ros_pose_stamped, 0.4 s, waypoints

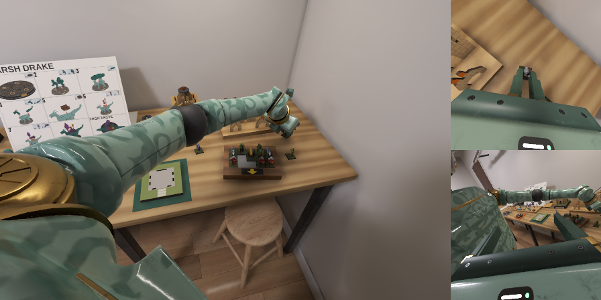R 353 -135 1198, -18 98 -7, 98 17 -12, 110. L 737 277 898, 57 -7 -82, -12 -99 -1, 14. Base. Head 41 44. Camera 127 54 1382, 54 47 -69, 66 -76 0
right_pose: {position: {x: 0.3528, y: -0.1352, z: 1.1975}, orientation: {x: -0.500, y: -0.534, z: -0.405, w: 0.549}}
right_gripper: {position: 0.1100}
left_pose: {position: {x: 0.7369, y: 0.2773, z: 0.8977}, orientation: {x: 0.952, y: -0.060, z: 0.301, w: 0.016}}
left_gripper: {position: 0.0138}
base: {forward: 0.0000, left: 0.0000, turn_left: 0.000}
head: {pan: 0.715, tilt: 0.767}

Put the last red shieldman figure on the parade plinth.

right_pose: {position: {x: 0.3523, y: -0.1349, z: 1.1977}, orientation: {x: -0.500, y: -0.534, z: -0.406, w: 0.548}}
left_pose: {position: {x: 0.6809, y: 0.2884, z: 0.9528}, orientation: {x: 0.943, y: -0.143, z: 0.297, w: 0.044}}
left_gripper: {position: 0.0116}
